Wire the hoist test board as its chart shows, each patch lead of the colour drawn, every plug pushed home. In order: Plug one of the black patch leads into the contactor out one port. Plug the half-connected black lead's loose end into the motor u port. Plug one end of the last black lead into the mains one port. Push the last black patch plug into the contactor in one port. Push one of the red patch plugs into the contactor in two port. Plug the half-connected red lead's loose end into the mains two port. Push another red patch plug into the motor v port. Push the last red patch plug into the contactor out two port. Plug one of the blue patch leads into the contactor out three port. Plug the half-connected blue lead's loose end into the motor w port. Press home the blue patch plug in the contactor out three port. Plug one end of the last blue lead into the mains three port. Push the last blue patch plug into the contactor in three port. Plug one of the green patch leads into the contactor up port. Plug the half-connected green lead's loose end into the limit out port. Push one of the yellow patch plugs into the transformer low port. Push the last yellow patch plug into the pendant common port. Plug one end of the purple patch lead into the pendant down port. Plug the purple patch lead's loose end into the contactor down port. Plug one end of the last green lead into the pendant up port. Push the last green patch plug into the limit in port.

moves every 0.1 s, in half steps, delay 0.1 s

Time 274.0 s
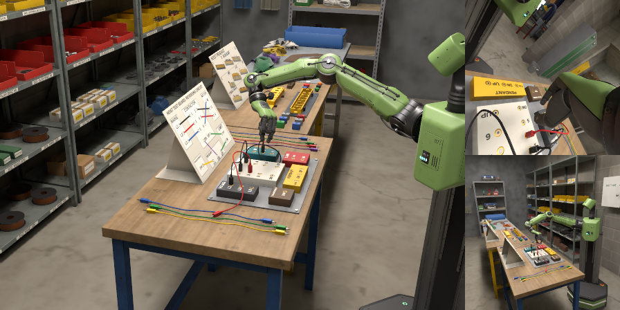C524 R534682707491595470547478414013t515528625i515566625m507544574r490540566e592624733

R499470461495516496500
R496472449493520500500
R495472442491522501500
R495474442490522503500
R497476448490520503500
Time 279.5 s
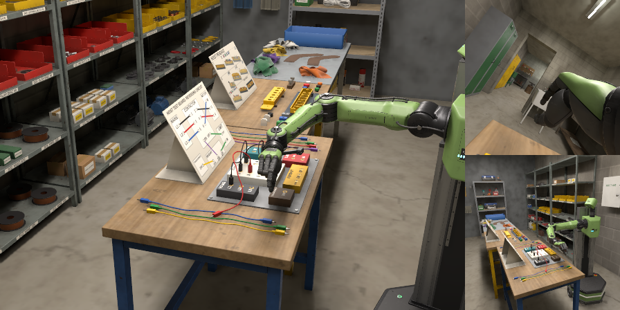C524 R531685612486569429474428435013t515527625i515566625m507544574r490540566e588659716

R477516491487528485500
R476514494487530485500
R476512496487530485500
R476510498487530485500
R478512499487530483500
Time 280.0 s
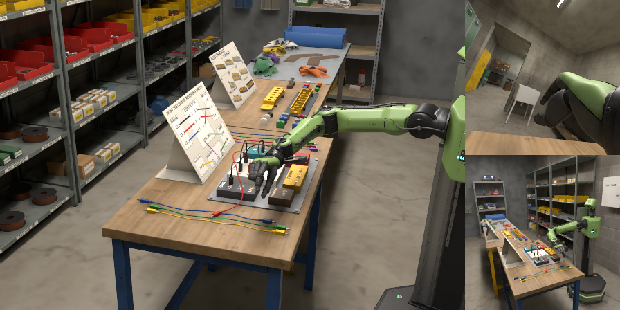C524 R524688610476563426449427454013t515527625i515566625m507544574r490540566e590670716

R476510502487528483500
R476510506487528485500
R476508508489530485500
R477508510489530483500
R477508512489530483500
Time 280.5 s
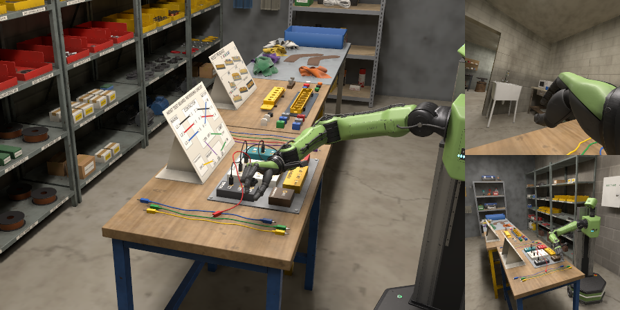C524 R517691612466560427429433478013t515527625i515566625m507544574r490540566e591679714

R477506514489530483500
R477506517489530485500
R477506519489530485500
R477506521489530485500
R478504525489530485500
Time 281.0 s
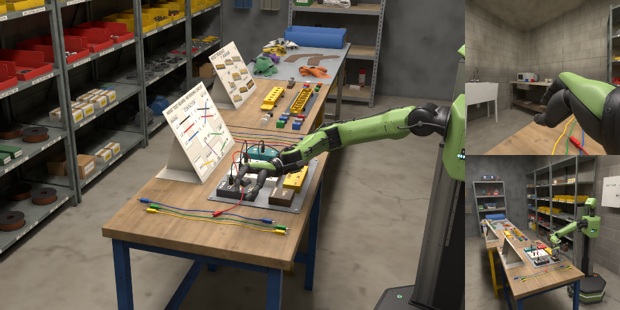C524 R511692617456558432417444506013t515527625i515566625m507544574r490540566e592684711

R480502527489530485500
R480502529489530485500
R482502531489532487500
R482502535489532487500
R484502537489532487500
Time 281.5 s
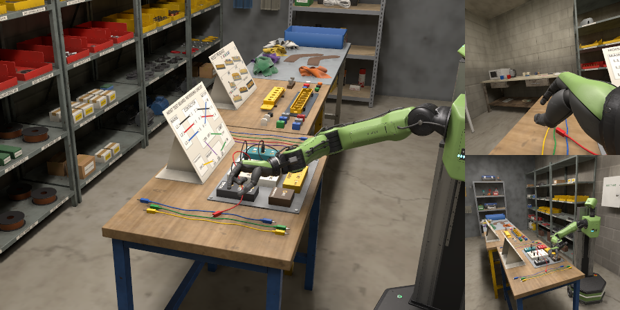C524 R505693626446558439416458535013t515527625i515566625m507544574r490540566e592687708

R486504537489532487500
R488506537489530487500
R492508535487530489500
R494512536487530487500
R494516534489530487500
